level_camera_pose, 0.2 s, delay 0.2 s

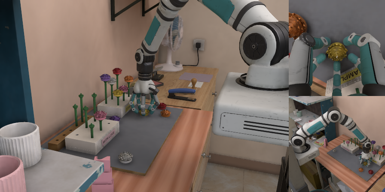R 6 487 1240, 0 100 0, -91 0 41, 54, tips 0 -35 146, 34 -11 146, 21 29 146, -20 28 147, -34 -11 146. Base. Camera 521, 0 32 95, 100 -1 0
R501622560500600500409500541054t500500500i500500500m500500500r500500500l500500500 B500500500

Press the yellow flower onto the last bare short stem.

R501622560500600500409500541042t500505500i494502500m497496500r505494500l506503500
